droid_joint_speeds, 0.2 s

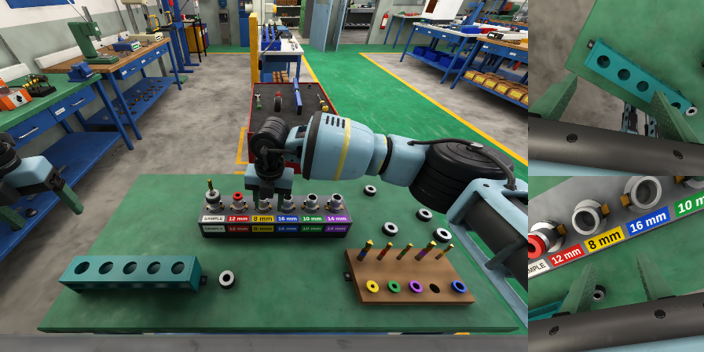R joints 92 13 -90 86 -95 89 -98, 456 -12 167, 2 0 -100, -17 -99 -1, 50. L joints 88 81 -70 114 -87 101 -127, 352 439 260, 1 1 -100, 35 -94 0, 90. Torso joints 519. Base. Head 0 42. Camera 92 0 600, 74 0 -67, 0 -100 0

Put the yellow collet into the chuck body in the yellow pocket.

[-0.14, 0.77, -0.09, 1.00, -0.15, -0.11, 0.25, 0.55, 0.00, 0.00, 0.00, 0.00, 0.00, 0.00, 0.00, 0.18, 0.000, 0.000, 0.000, 0.00, 0.00, 0.00]
